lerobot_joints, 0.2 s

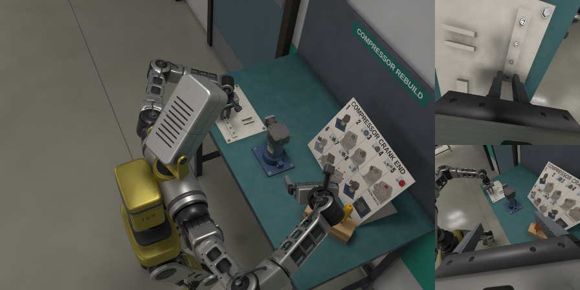R joints 0 120 20 103 -14 65 -54, 394 -228 1252, 28 76 -59, 94 -34 0, 110. L joints 74 68 -93 91 -96 73 -66, 433 400 828, 0 0 -100, -100 -1 0, 21. Torso joints 404. Base. Camera -154 -715 2343, 26 52 -81, 91 -41 3
{"right_j1.pos": 0.1, "right_j2.pos": 120.1, "right_j3.pos": 20.2, "right_j4.pos": 103.3, "right_j5.pos": -13.8, "right_j6.pos": 64.6, "right_j7.pos": -54.1, "right_grip.pos": 100, "left_j1.pos": 74.4, "left_j2.pos": 68.4, "left_j3.pos": -92.6, "left_j4.pos": 91.0, "left_j5.pos": -96.3, "left_j6.pos": 73.0, "left_j7.pos": -65.9, "left_grip.pos": 19, "t1.pos": 404.0, "forward.pos": 0.0, "left.pos": 0.0, "turn_left.pos": 0.0}

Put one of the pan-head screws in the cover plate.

{"right_j1.pos": 0.1, "right_j2.pos": 120.1, "right_j3.pos": 20.2, "right_j4.pos": 103.3, "right_j5.pos": -13.8, "right_j6.pos": 64.6, "right_j7.pos": -54.1, "right_grip.pos": 100, "left_j1.pos": 74.5, "left_j2.pos": 68.4, "left_j3.pos": -92.5, "left_j4.pos": 91.0, "left_j5.pos": -96.3, "left_j6.pos": 73.0, "left_j7.pos": -65.9, "left_grip.pos": 0, "t1.pos": 404.0, "forward.pos": 0.0, "left.pos": 0.0, "turn_left.pos": 0.0}
